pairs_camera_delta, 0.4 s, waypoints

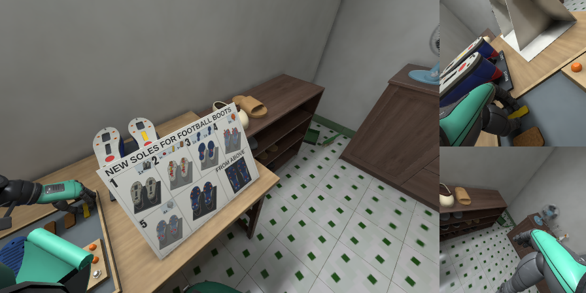R 463 -155 141, 3 71 70, 34 -67 66, 96, tips 15 -12 123, 21 106 124, 4 106 125, -13 107 122, -28 104 102. L -453 207 573, 2 72 69, -80 43 -42, 12, tips 15 -33 125, 24 -60 126, 6 -61 126, -10 -40 66, -21 -39 59. Base. Head 20 39. Camera 557, -4 -71 -70

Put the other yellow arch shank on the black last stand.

R: position x=+0 y=+0 z=+0 rotation rx=+0.1 ry=+0.1 rz=+0.0 | L: position x=+0 y=+0 z=-2 rotation rx=-0.1 ry=+0.3 rz=+0.5 grip=-12 thumb thumb_x=+2 thumb_y=-18 thumb_z=-5 index index_x=-2 index_y=+10 index_z=-3 middle middle_x=-1 middle_y=+8 middle_z=-3 ring ring_x=+0 ring_y=+0 ring_z=-5 little little_x=+1 little_y=-1 little_z=-4 | base forward=+0 left=+0 turn_left=+0.0
